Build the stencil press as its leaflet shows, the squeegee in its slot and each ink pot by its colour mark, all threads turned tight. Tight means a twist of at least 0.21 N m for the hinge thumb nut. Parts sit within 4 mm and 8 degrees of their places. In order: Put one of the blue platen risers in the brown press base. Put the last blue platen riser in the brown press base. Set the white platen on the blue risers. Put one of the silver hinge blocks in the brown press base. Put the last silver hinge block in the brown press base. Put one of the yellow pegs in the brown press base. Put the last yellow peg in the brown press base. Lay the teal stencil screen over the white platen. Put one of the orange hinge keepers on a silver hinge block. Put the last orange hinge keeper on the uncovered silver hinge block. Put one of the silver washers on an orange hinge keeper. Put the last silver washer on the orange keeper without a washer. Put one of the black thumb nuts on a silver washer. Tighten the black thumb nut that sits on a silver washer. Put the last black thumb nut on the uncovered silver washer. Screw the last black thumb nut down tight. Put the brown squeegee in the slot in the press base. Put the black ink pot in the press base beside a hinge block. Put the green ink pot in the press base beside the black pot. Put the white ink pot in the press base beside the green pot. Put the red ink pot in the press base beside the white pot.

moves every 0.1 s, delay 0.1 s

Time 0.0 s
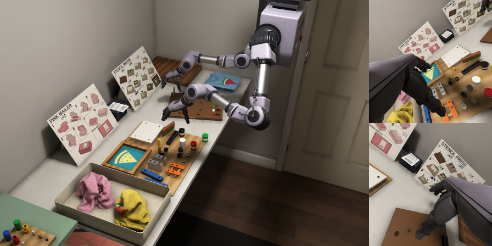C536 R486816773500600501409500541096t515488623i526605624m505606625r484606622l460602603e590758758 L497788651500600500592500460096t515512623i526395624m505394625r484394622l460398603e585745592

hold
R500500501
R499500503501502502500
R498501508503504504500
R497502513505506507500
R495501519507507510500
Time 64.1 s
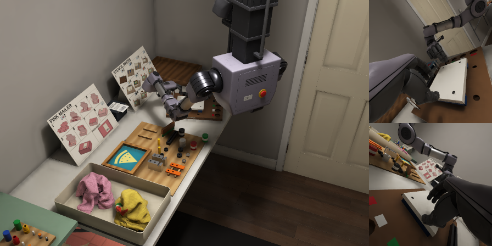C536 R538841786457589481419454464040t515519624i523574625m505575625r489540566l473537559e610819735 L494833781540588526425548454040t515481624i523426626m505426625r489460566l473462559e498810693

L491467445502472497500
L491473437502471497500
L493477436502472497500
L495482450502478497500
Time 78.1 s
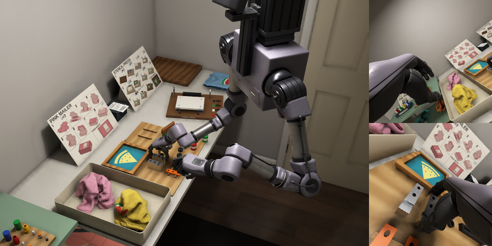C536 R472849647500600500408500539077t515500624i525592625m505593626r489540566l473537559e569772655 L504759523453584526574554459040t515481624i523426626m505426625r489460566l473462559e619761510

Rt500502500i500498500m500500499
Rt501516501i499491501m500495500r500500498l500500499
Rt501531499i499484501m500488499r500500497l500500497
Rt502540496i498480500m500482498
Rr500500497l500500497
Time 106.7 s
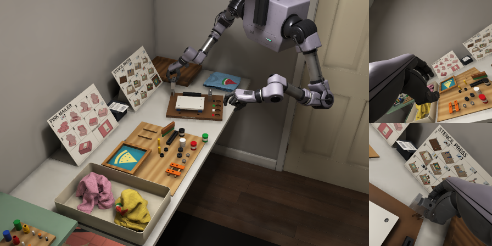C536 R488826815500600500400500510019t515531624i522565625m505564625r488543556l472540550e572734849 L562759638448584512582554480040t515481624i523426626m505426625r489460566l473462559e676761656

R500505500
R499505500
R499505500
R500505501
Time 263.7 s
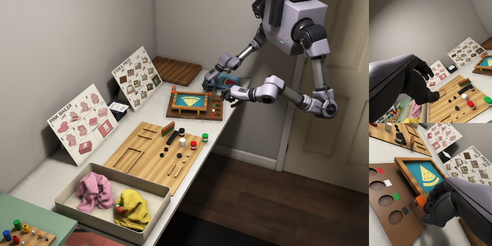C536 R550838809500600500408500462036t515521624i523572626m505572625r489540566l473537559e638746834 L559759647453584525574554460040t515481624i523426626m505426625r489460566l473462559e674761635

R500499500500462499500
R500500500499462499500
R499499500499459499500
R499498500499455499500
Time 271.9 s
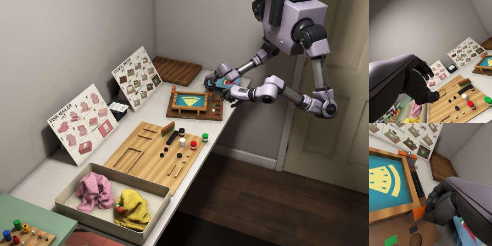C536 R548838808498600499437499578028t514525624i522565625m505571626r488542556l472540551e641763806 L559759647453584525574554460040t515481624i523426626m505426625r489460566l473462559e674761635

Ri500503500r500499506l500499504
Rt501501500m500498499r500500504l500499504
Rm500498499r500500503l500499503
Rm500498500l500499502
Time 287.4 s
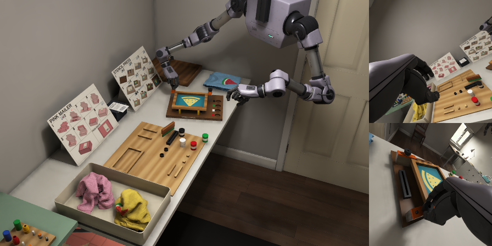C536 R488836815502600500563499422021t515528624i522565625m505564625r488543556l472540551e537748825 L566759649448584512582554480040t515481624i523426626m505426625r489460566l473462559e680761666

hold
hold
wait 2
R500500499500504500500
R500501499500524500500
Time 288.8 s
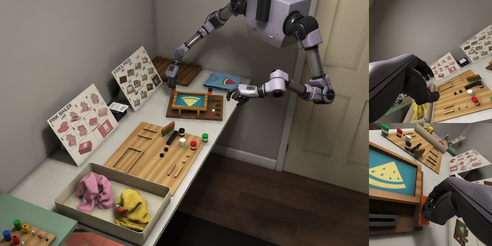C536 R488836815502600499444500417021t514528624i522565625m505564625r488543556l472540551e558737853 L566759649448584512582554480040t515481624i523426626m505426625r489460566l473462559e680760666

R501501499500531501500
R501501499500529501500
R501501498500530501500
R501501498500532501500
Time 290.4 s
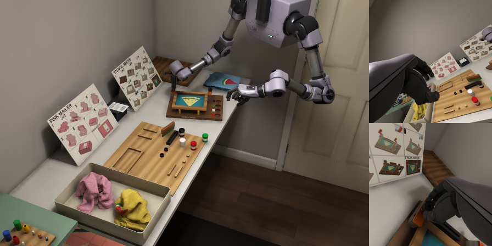C536 R488837815498600501508499600021t515529624i522566625m505564626r488543556l472540551e565766813 L566759649448584512582554480040t515481624i523426626m505426625r489460566l473462559e680761667

R499501499500562499500
R499500500501560499500
R500500499501540499500
R500500500500517499500
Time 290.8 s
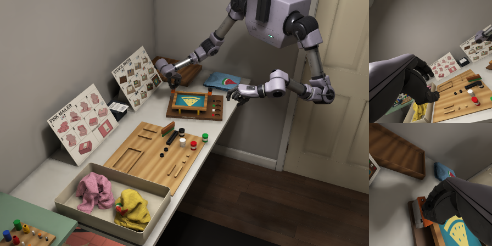C536 R488837815499600502580499561021t515529624i522566625m505564626r488543556l472540551e546761805 L566759649448584512582554480040t515481624i523426626m505426625r489460566l473462559e680761667

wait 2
Rt502509497i499493498m500496498
Rt501504499i500497499m500498499
Rt500499500i500501500m500501500
hold
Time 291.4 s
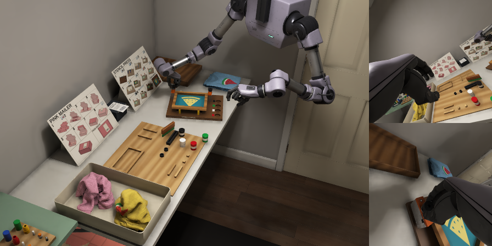C536 R488837815500600502583499555024t515528624i522567625m505565626r488543556l472540551e542759804 L566759649448584512582554480040t515481624i523426626m505426625r489460566l473462559e680761666

Ri500501500m500501500
Rt500499500i500501500m500501500
Rt500498500i500503500m500503500
Rt500493500i501506500m500508500r500499502l500499502
Rt500494500i500505500m500507500r500499505l500499504
Rt500496500i500502500m500504500r500499505l501498505
R500500500500497500500i500499500r500499506l500499505
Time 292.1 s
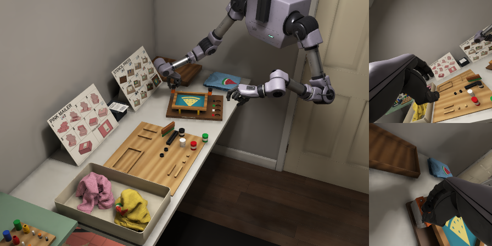C536 R488837815500600502583499555036t515522624i523573625m505572626r488542558l473539553e542759804 L566759649448584512582554480040t515481624i523426626m505426625r489460566l473462559e680761666

R500501500499478500500r500499505l500499504
R500501501498455500500r500499504l500500503
R502502501499442499500
R501501500500438500500r500500501
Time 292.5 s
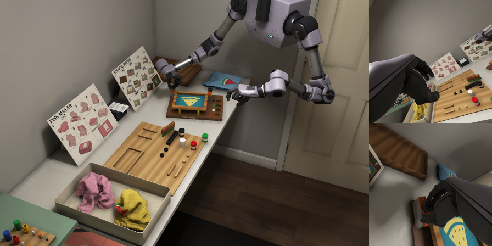C536 R488837815500600500563500578037t515521624i523572625m505573626r489540565l473538559e548762806 L566759649448584512582554480040t515481624i523426626m505426625r489460566l473462559e680761666

R500500499500437501500r500500501
R501500500500437501500
R501500500500437501500
R500500500500438501500
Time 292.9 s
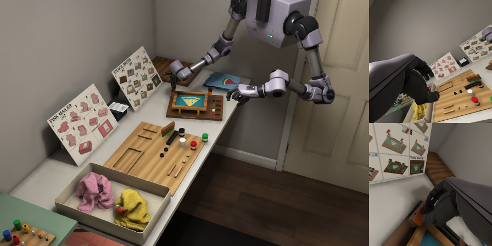C536 R488837815501600500480500598037t515521624i523572625m505573626r489540566l473538559e568766816 L566759649448584513582554480040t515481624i523426626m505426625r489460566l473462559e680760666

R500500500500437501500
R501500500499437501500
R501499500499436500500
R501499500499438500500
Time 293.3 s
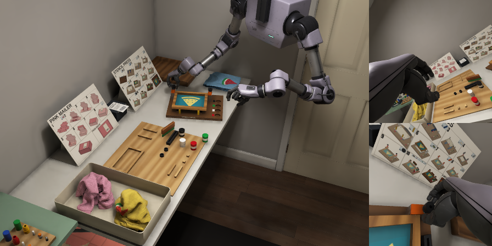C536 R488837815501600501412500547037t515521624i523572625m505573626r489540566l473538559e580759834 L566759649448584513582554480040t515481624i523426626m505426625r489460566l473462559e680760666

R500499500499448501500
R500499500498460501500
R500499500498466500500
R500499501499467500500
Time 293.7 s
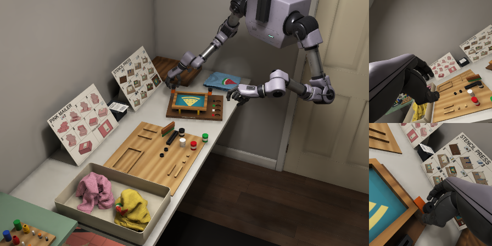C536 R488837815500600501403500474037t515521624i523572625m505573626r489540566l473538559e577749848 L566759649448584512582554480040t515481624i523426626m505426625r489460566l473462559e680760666

R500499501500468500500
R500500501500469500500
R500500500500469499500
R499499500500468499500
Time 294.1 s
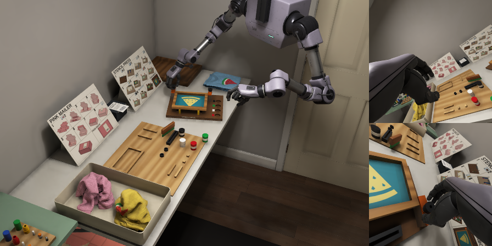C536 R489837815500600501421500439037t515521624i523572625m505573626r489540566l473538559e568741853 L566759649448584512582554480040t515481624i523426626m505426625r489460566l473462559e680761666

R499498500499463499500
R499498500499460499500
R499498499499457499500
R500499499499449499500
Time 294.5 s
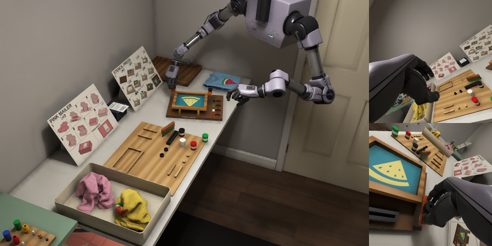C536 R488837815499600501465501406037t515521624i523572625m505573626r489540566l473538559e556738851 L566759649448584512582554480040t515481624i523426626m505426625r489460566l473462559e680761666

R500499499499441499500
R499499499500438499500
R500499499501442498500t500502500i500498500m500497500
R501499499501464498500t500506500i500495500m500494500
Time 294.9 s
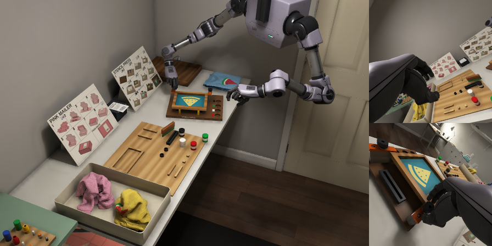C536 R488837815498600499541500409037t515521624i523572625m505573626r489540566l473538559e543746835 L566759649448584512582554480040t515481624i523426626m505426625r489460566l473462559e680761667

Rt500509500i499492500
R501500502501498499500t500504500i500495500m500494500
Rt500498500i500495500m500494500
Rt501503499i500499499m500498499
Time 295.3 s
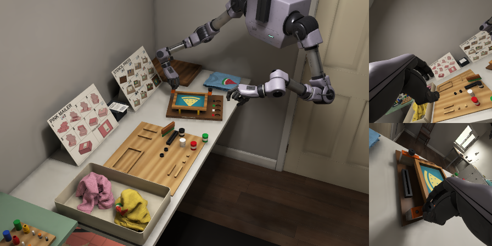C536 R488837815500600500568500426025t515526625i522566625m505567626r489540566l473538559e538748825 L566759649448584512582554480040t515481624i523426626m505426625r489460566l473462559e680761667

Rt501510498i500497499m500498498r500500498l500500498
Rt501513497i500497499m500498498r500500497
R500500499500505500500t501511498i500496499l500500497
R500500499500526500500i500495499m500496499r500500497
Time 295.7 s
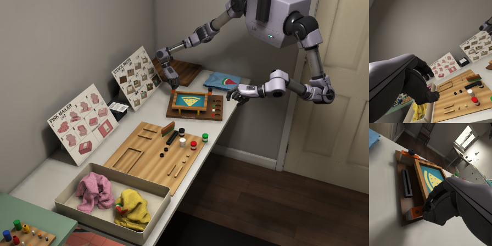C536 R488837815500600500568500426023t515527624i522566625m505565625r489540564l473538558e538748825 L566759649448584512582554480040t515481624i523426626m505426625r489460566l473462559e680761666

R501500500500549500500t501511498r500500497l500500498
R502500500500560500500t501512497i500494499l500500498
R502500499499561500500t502513496i499493498r500500497l500500498
R502500499498555501500t503514496m500496498l500501498
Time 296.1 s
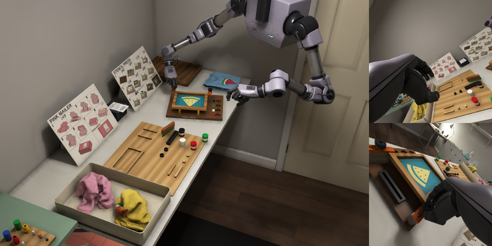C536 R488837815500600501518501402021t513528624i522565625m505564625r489540561l473538555e547744840 L566759649448584513582554480040t515481624i523426626m505426625r489460566l473462559e680760666

R502500499499547501500r500501497l500501498
R502501499499542500500t504514496l500501498
R501501499499538501500t504513497r500501498l500501498
R501500499499534501500
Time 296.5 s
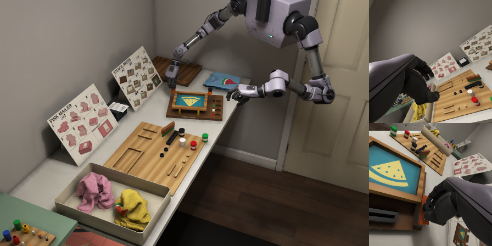C536 R488837815501600501451501413021t513528624i522565625m505564624r488541558l473539553e559738853 L566759649448584513582554480040t515481624i523426626m505426625r489460566l473462559e680760666

R501500498499531501500
R501500498500531501500t504513497i499492498m500496499r500501499l500501499
R501500497500533501500
R501500497500533501500
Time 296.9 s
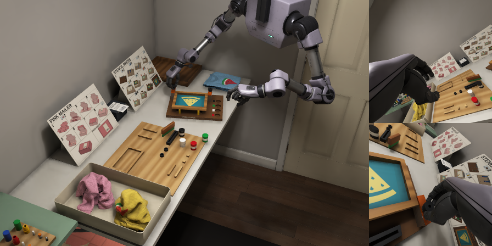C536 R488837815501600500417501444021t514529624i522566625m505564624r488542556l472540551e570743852 L566759649448584512582554480040t515481624i523426626m505426625r489460566l473462559e680761666

R500500497500534501500
R500500497500539501500
R500500497500549501500
R499500498500559501500
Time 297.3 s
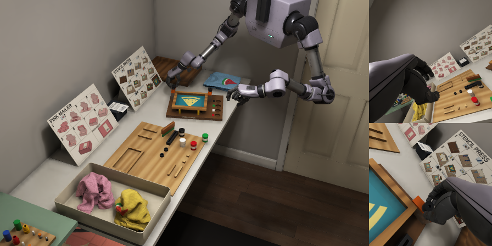C536 R488837815501600501401501483021t514529624i522566625m505564625r488542556l472540550e578750846 L566759649448584512582554480040t515481624i523426626m505426625r489460566l473462559e680761666

R499500498500562501500
R499500498500562501500
R499500498501562500500
R498500498501563500500
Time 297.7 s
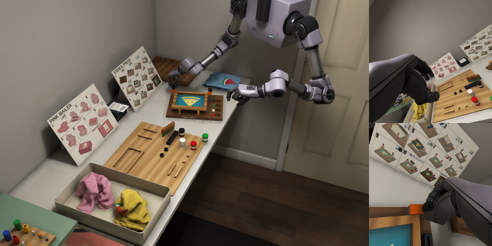C536 R488837815500600499420501560021t514529624i522566625m505564625r488542556l472540550e578762829 L566759649448584512582554480040t515481624i523426626m505426625r489460566l473462559e680761667

R498500499501564500500
R499500499501562500500
R499500499500563499500
R499500500500562499500
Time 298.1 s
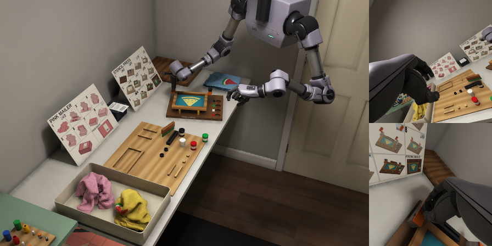C536 R488837815499600500507500600021t514529624i522565625m505564625r488542556l472540550e563766812 L566759649448584512582554480040t515481624i523426626m505426625r489460566l473462559e680761667

R499500500500563499500
R499499500500551499500
R499499500500528499500
R500500500500510499500
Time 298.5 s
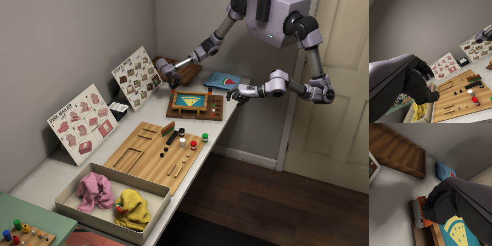C536 R488837815499600500578501562021t514529624i522566625m505564625r488542556l472540550e544760805 L566759649448584512582554480040t515481624i523426626m505426625r489460566l473462559e680761667

hold
Rt503509498i499493498m500499500r500501500
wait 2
R500500501
R500500502
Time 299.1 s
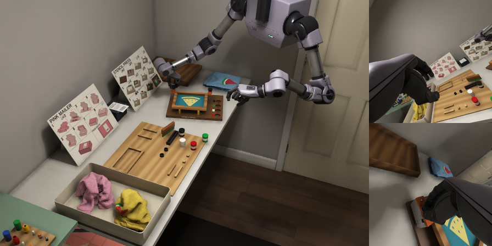C536 R488837815500600500583500555022t515528624i522566625m505564625r488543556l472540550e542759805 L566759649448584512582554480040t515481624i523426626m505426625r489460566l473462559e680761666

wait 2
Rt501506499i500496499
Rt500501500i500499500m500499500
Rt500499500i500501500m500501500
hold
Rt501499500i500501500m500502500
Ri500502500m500502500
Rt501496500i500505500m500505500
Rt501494499i500505500m500506500r500498504l500498504
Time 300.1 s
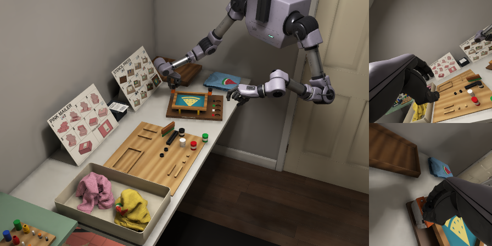C536 R488837815500600500583500555026t515525625i522567625m505566625r488543556l472540550e542759805 L566759649448584512582554480040t515481624i523426626m505426625r489460566l473462559e680761666

Rt500495499r500497506l501497505
Rt500498500r500497507l501498506
R500500500500489500500r500499506l500499505
R499500500500466500500t500501500r500500504
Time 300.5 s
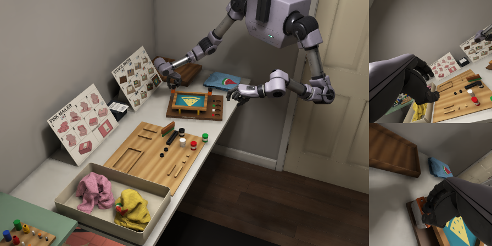C536 R488837816500600500583500555037t515520624i523572625m505572625r489540561l473538555e542759805 L566759649448584512582554480040t515481624i523426626m505426625r489460566l473462559e680761666

R500501499500446500500l500500502
R501501499500439500500r500500501l500500501
R501500499500438501500
R500500500500438501500
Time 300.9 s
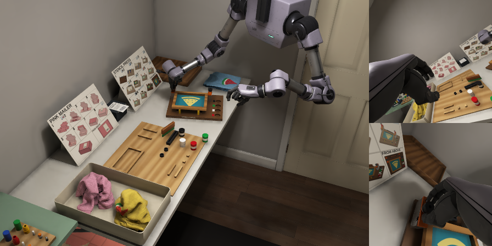C536 R488837815501600500523500597036t515521624i523572625m505572625r489540566l473537559e555765808 L566759649448584512582554480040t515481624i523426626m505426625r489460566l473462559e680761666

R500500500500438501500
R500500500500438501500
R501500500500438501500
R501500500499438501500
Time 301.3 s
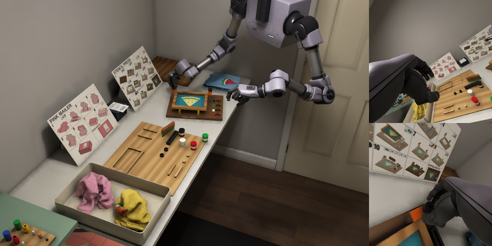C536 R488837815501600500448500586036t515521624i523572625m505572625r489540566l473537559e574765822 L566759649448584513582554480040t515481624i523426626m505426625r489460566l473462559e680760666

R500500499499438501500
R500499500499438500500
R501499500498443500500
R500498500498454501500
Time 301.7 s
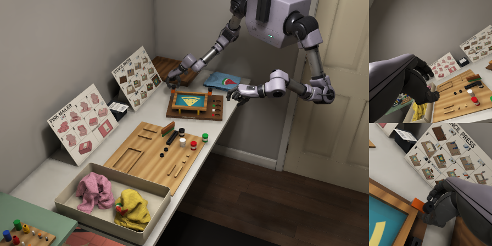C536 R488838815501600502401501514036t515521624i523572625m505572625r489540566l473537559e580754841 L566759649448584513582554480040t515481624i523426626m505426625r489460566l473462559e680760666

R500499500498463501500
R500500500499466500500
R499499501500468500500
R499499501500469500500
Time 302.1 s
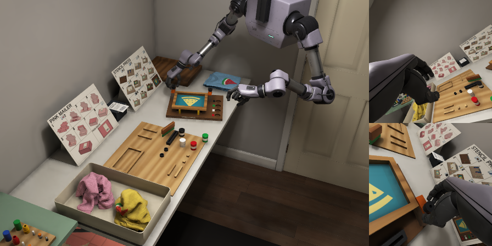C536 R489838815500600501410500457036t515521624i523572625m505572625r489540566l473537559e574746850 L566759649448584512582554480040t515481624i523426626m505426625r489460566l473462559e680760666

R500499501499469499500
R500499500499469499500
R499499499500466499500
R499499499500462499500
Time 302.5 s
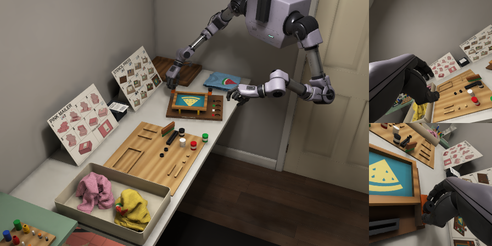C536 R489838816500600501437500423036t515521624i523572625m505572625r489540566l473537559e563739854 L566759649448584512582554480040t515481624i523426626m505426625r489460566l473462559e680761666

R499498499499459499500
R499498500499453499500
R500499500500446499500
R500499499500439499500
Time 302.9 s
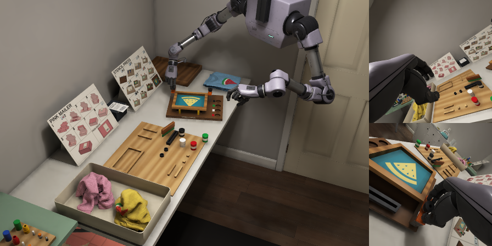C536 R488837816499600500499500400036t515521624i523572625m505572625r489540566l473537559e552740847 L566759649448584512582554480040t515481624i523426626m505426625r489460566l473462559e680761667

R500499500500437498500
R500499499500453498500t500503500i500496500m500496500
R500499498501476498500t500507500i499493500m500493500
R502500501502494498500t500510500i500495500m500495500
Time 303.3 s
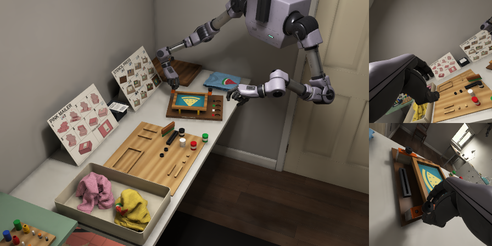C536 R488837815499600498564499423035t515522624i523572625m505571625r489540566l473537559e538748827 L566759649448584512582554480040t515481624i523426626m505426625r489460566l473462559e680761667

R501500501t500503500i500495500m500495500
Rt500499500i500499500m500499500
Rt500504499i500496499m500497499r500500499l500500499
Rt501511497i500495498m500495498r500500497l500500498
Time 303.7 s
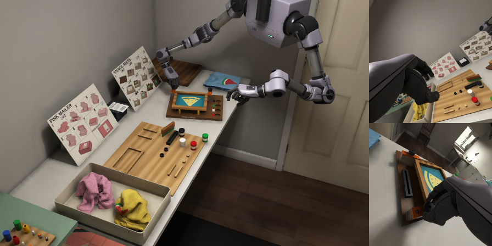C536 R488837815500600500568500427025t515525624i522566626m505566626r489540566l473537559e537748824 L566759649448584512582554480040t515481624i523426626m505426625r489460566l473462559e680761666

Rt501514496i500494498m500494497l500500497
R500500500500515500500m500495498r500500497
R500500500500539501500t501514497i499493499m500494498r500500497l500500498
R500500501500556501500l500500498
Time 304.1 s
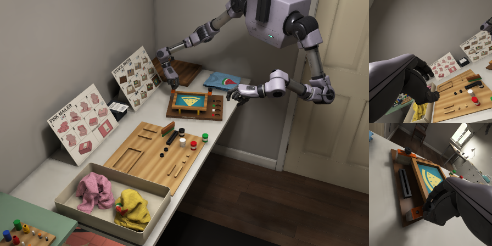C536 R488837815500600500557500418022t515528624i522565625m505564624r489540562l473537556e538748826 L566759649448584512582554480040t515481624i523426626m505426625r489460566l473462559e680761666

R501500500500563500500i499492498r500500497l500500498
R501500500499558500500
R501500500499550501500r500501497l500501498
R501501500499544501500
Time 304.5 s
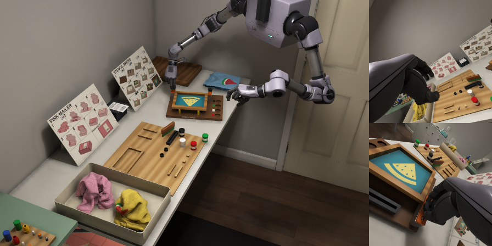C536 R488837815501600501478501402022t514528624i522565625m505564625r489540559l473537554e552740847 L566759649448584513582554480040t515481624i523426626m505426625r489460566l473462559e681760666

R500501500499539501500
R500500500499535501500t504513496r500501499l500501498
R500500500500533501500
R500500500500532501500
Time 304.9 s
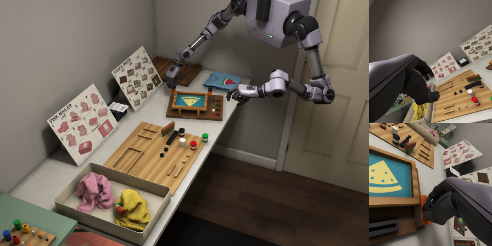C536 R488837815501600500432501427022t515528624i522566625m505564625r488542557l473539552e563738854 L566759649448584512582554480040t515481624i523426626m505426625r489460566l473462559e680760666

R500500499500532501500r500501499l500501499
R500500499500532501500
R500500499500534501500
R500500499500536501500
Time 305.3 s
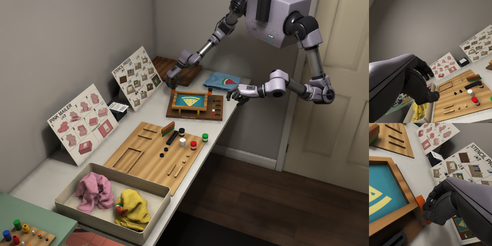C536 R488837815501600500406501465022t515528624i522566625m505564625r488543556l472540550e574746850 L566759649448584512582554480040t515481624i523426626m505426625r489460566l473462559e680761666

R500500499501544501500
R499500499501554501500
R499500499501562501500
R499500500501563500500
